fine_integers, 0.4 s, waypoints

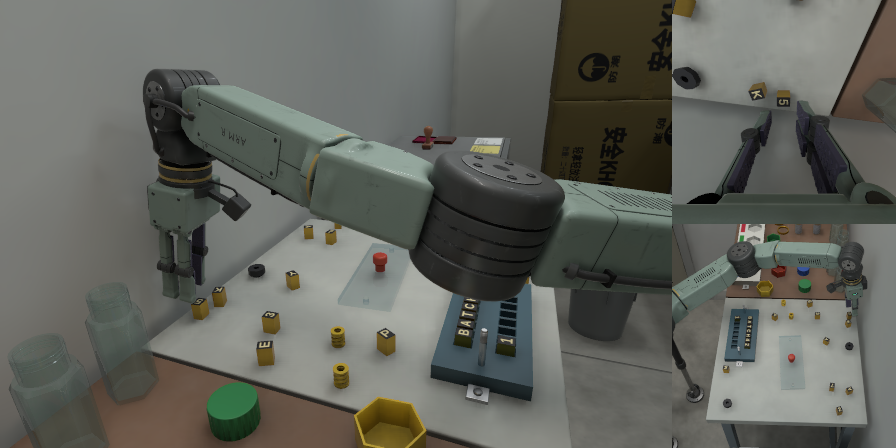R 823 334 60, 16 7 -98, -43 90 0, 32. Base. Camera 319 585 332, 62 -70 -36, -76 -65 -5
82340,33396,6023,-6563,28911,522,3191,0,0,0

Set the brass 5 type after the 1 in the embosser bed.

82492,33426,3774,-6374,28868,580,3290,4,-4,-1
